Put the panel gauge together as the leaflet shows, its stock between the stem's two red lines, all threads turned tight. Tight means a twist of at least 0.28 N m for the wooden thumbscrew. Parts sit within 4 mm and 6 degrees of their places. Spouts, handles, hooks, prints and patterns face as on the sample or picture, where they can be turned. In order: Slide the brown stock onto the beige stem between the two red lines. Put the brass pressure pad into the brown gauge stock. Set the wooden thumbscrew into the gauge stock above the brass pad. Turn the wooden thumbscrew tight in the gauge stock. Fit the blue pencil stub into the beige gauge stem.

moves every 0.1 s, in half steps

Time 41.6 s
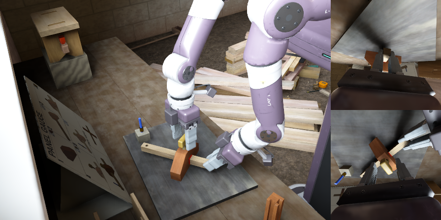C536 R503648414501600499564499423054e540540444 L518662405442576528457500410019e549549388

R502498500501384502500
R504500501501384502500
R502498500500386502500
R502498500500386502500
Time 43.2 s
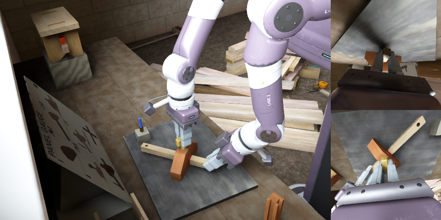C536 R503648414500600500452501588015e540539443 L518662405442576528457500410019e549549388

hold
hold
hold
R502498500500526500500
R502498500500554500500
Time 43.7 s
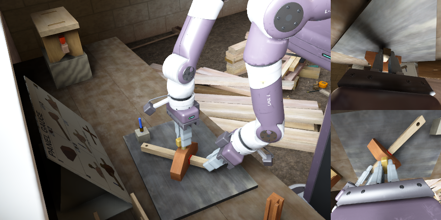C536 R503648413500600500458501591015e540539443 L518662405442576528457500410019e549549388

R501498502500582500500
R501498502500602500500
R502498500498612500500
R502498500498616500500
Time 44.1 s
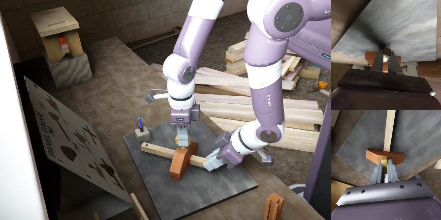C536 R503648413500600500525500597015e540539443 L518662405442576528457500410019e549549388

R502500500498616500500
R501500502499614498500
R501500502499614498500
R501500502498616500500
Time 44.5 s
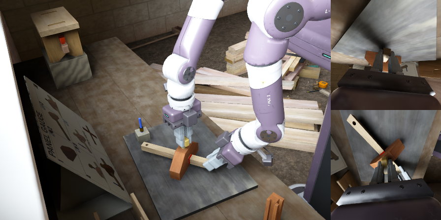C536 R503648413500600500589500546015e539539443 L518662405442576528456500410019e549549388

R503500503498616500500
R503500503498616500500
R503500503499616498500
R503502503499614498500
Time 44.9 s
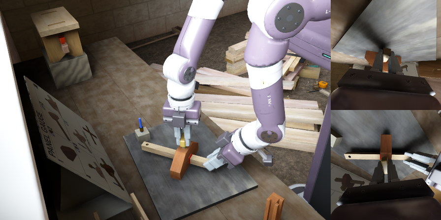C536 R503648413500600500593500464015e539539443 L519662405441576529456500410019e549549388

R503502503499614498500
R503502503498616500500
R505500503498616500500e503506505 Le498500501
R505500503498616500500
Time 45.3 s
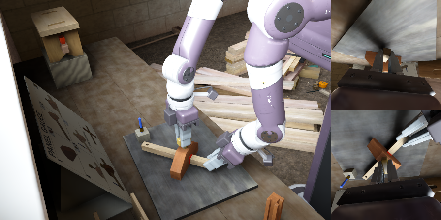C536 R503648413500600500536500407015e539539443 L519662405441576529456500410019e549549388

R503500503498616500500 L500498500
R504500501498614500500
R504500501498614500500
R504500501498614500500
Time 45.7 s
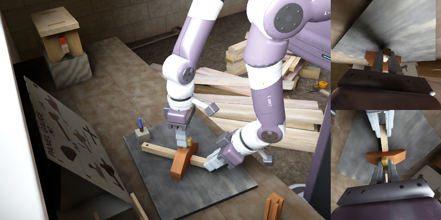C536 R503649414500600500455500411015e539539443 L519662405441576528457500410019e549549388

R504500501498616500500
R504500501498616500500
R504498501498616500500
R502498500498614500500
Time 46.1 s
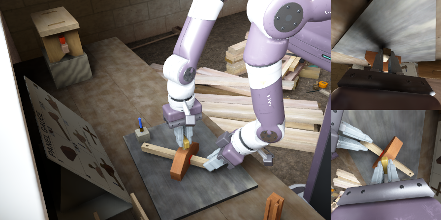C536 R503649414500600500404500474015e539539443 L519662405442576528457501410019e549549388

R502498500499614498500
R502498500499612498500
R502498500498594500500
R502498500500570500539
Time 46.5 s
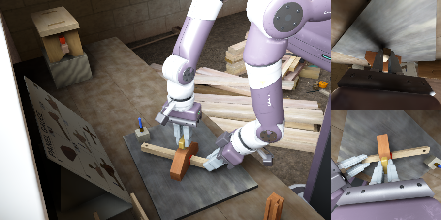C536 R503649414500600499413501549015e539539443 L518662405442576528457500410019e549549388

R502498500500540500500
hold
hold
R502498500500496500500
